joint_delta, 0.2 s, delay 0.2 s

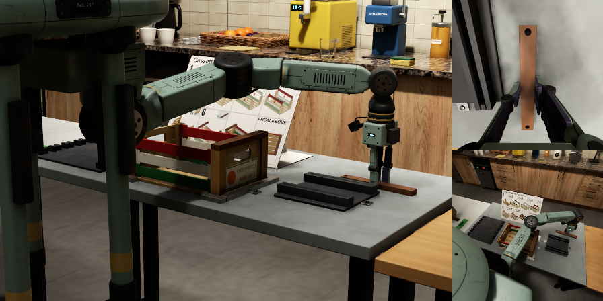R joints 3 102 100 60 75 87 -150, 782 -350 14, 1 0 -100, 100 -3 1, 25. Torso joints 590. Base. Camera -872 -1167 522, 77 60 -24, 62 -79 1

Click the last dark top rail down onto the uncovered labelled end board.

R504533482482480537510475
